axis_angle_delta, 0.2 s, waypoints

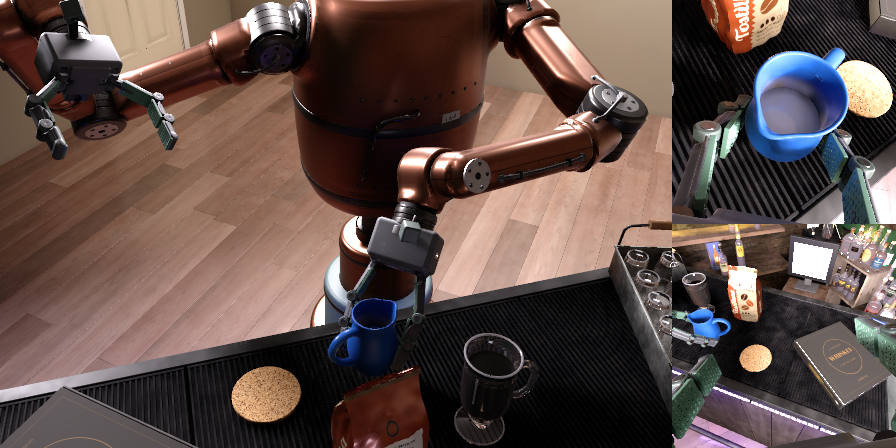R 415 -540 345, 85 23 -47, 39 -87 28, 138. L 597 -252 66, 49 -50 -71, -71 -70 0, 73. Camera 1168 -486 737, -77 24 -59, 31 95 -1

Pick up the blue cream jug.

right position: 0.0 0.0 0.0
left position: 0.0 0.1 -0.2; rotation: 0.00 0.00 -1.00 11.2; gripper: 6.2
